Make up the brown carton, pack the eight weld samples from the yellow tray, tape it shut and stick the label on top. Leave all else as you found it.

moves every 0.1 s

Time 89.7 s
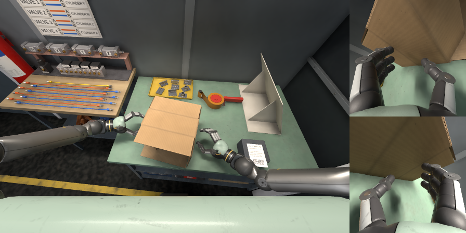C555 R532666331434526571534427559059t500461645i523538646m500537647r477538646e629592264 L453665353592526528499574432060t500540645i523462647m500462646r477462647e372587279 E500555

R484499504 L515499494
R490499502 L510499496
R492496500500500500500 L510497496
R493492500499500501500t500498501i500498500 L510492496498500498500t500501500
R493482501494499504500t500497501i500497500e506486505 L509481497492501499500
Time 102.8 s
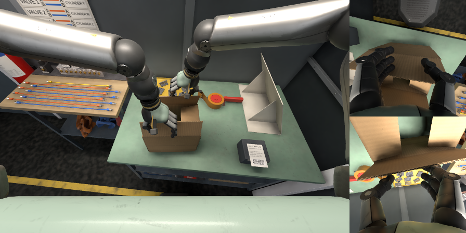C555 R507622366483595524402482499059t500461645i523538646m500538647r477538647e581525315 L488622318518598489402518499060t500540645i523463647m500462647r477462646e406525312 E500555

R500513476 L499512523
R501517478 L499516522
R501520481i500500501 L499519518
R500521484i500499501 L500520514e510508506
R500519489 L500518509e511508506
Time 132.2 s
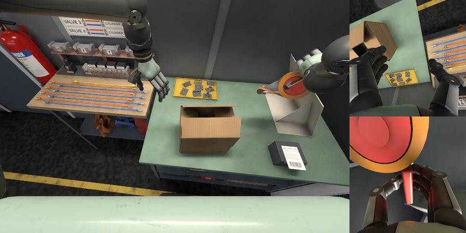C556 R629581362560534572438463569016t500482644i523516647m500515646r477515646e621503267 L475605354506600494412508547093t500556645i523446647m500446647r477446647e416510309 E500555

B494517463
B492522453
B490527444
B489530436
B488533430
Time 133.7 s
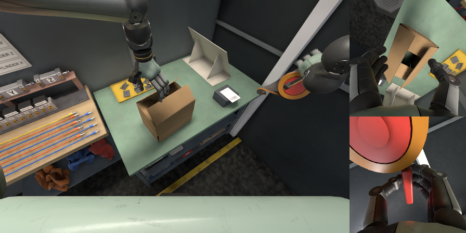C555 R629581362560534572438463569016t500482644i523516647m500515646r477515646e622503268 L476605354506600494412508547093t500556645i523446647m500446647r477446647e417511310 E500555

B497509480
B499504492
hold
hold
hold
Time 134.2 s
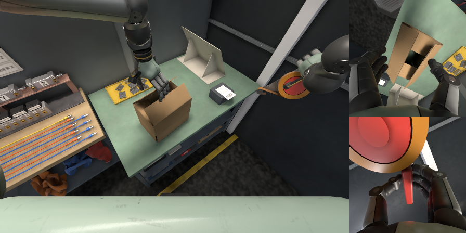C556 R629581362560534572438463569016t500482644i523516647m500515646r477515646e622503268 L475605354506600494412508547093t500556645i523446647m500446647r477446647e417510309 E500555

hold
hold
hold
hold
hold
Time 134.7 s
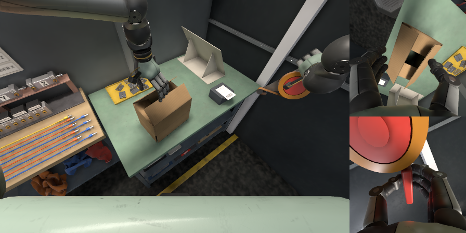C555 R629581362560534572438463569016t500482644i523516647m500515646r477515646e622503268 L475605354506600494412508547093t500556645i523446647m500446647r477446647e417510310 E500555

hold
R500490495502496502500e521513473
R500482492503491503500
R499478490504489504500e527516440
R498477490505488505500e509500448
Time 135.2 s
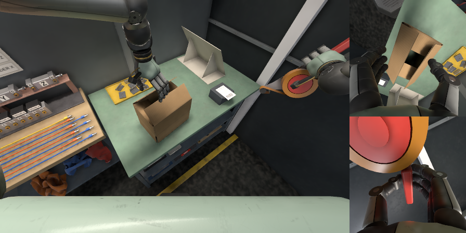C556 R629576360551533579432459561016t500482644i523516647m500515646r477515646e631509249 L475605354506600494412508547093t500556645i523446647m500446647r477446647e416510309 E500555

R497477492505488505500e499490454
R495477494505487505500
R492480498506486505500 L497501501
R488486503507485506500 L499501500500501500500
R481499512506486505500 L500502500
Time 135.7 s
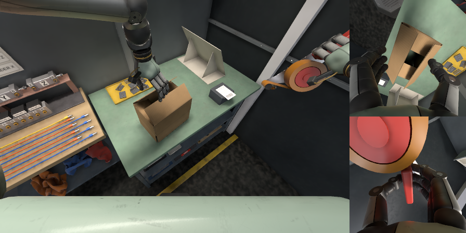C555 R625566360527527592425446538016t500482644i523515647m500515646r477515646e633508228 L475605355506600494413508548093t500556645i523446647m500446647r477446647e417511310 E500555

R473511521505487505500 L499503502501502500500
R467520528505488505500 L498504504501502500500
R464523531505489505500 L497504504501502500500
R464525530505489504500 L497504503500502501500
R466523528505489504500 L497503502500502501500
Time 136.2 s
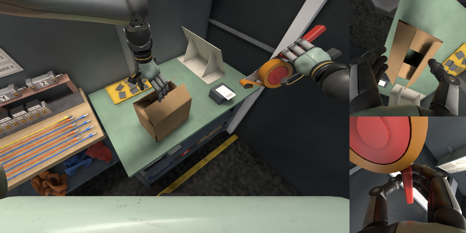C556 R608577375504520598423438516016t500482644i523515647m500515646r477516647e643537239 L475608356505600495414507551093t500556645i523446647m500446647r477446647e418512310 E500555

R466524528504489505500e500600522 L498503501501502500500
R466523529504489505500e489593523 L498503501501502500500
R462523530505488505500e480579528 L497504502501502500500
R462525531505489504500e475565530 L497504503501502500500
R463524531504489504500 L498504503500502500500
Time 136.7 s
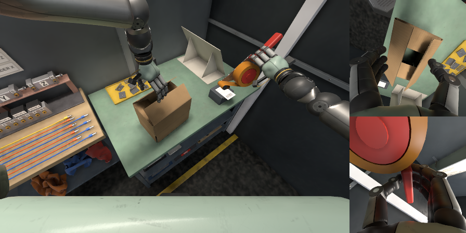C555 R590591392483510598427432495016t500482644i523515646m500515646r477516647e636582252 L474610359504600496416506554093t500556645i523446647m500446647r477446647e419513311 E500555

R463525531504488505500 L498503503500502500500
R464524531505488505500 L498503502501502500500
R463525531505488505500 L498504502501502500500
R463523530504489505500 L498504502501502501500
R463524530504489505500 L498504502501502501500
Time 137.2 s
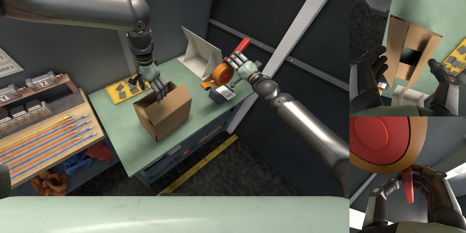C556 R570605410462500592436428474016t500482644i523515646m500515646r477516647e620601269 L474613361504600496418505557093t500556645i523446647m500446647r477446647e421514312 E500555

R464524531504489505500 L498504502501502500500
R465524531504489504500 L498504503500502500500
R466522530504489504500 L497503503500502500500
R468521527503490504500 L498503502501502500500
R479512516502494503500
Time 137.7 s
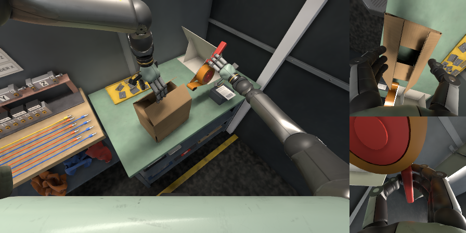C556 R551619427444489582449426455016t500482644i523515646m500515646r477516647e597604291 L473615363503600497421504561093t500556645i523446647m500446647r477446647e422515313 E500555

Rt500532482m500481491r500481492
R500497497
R500497496499500500500
R500498498
hold
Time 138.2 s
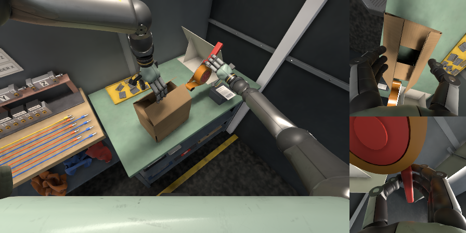C556 R550620429443488581450426454015t500482644i523515646m500515646r477516647e594604294 L473615363503600498421504561093t500556645i523446647m500446647r477446647e422515313 E500555

R493502498 L498509499
R483509495501499502500 L498527497
R479514492501498502500 L498538496499500500500
R484515491 L498539497
R490511491 L499533498
